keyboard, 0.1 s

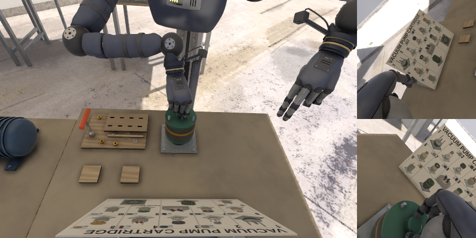R 42 493 465, -1 100 -1, 30 -1 -95, 15, tips 15 27 124, 15 67 125, 6 45 63, -10 43 56, -22 42 51. L 323 341 377, 0 100 0, 62 0 78, 96, tips 15 12 123, 23 -105 125, 7 -106 126, -10 -40 66, -21 -39 60. Base. Camera 1490, 5 75 66, 100 -6 0

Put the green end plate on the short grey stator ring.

R> z3 thumb 0 -2 0 index 0 2 0
